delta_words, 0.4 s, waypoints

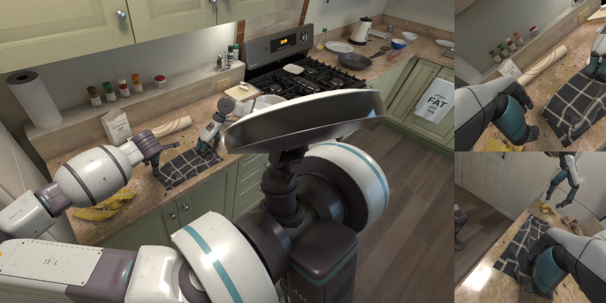R -53 861 863, 0 100 0, -78 0 -62, 41, tips 21 27 153, 30 89 155, 6 89 154. L -277 756 661, -1 100 0, 52 1 -85, 42, tips 22 -27 153, 30 -89 155, 6 -89 155. Base. Camera 1796, 3 71 71, 100 -4 0

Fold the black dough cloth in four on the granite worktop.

R down 4 cw 1 close 8t500504500i500495500m500496500 L away 1 close 1t500500500i500499500m500499500 B500500500
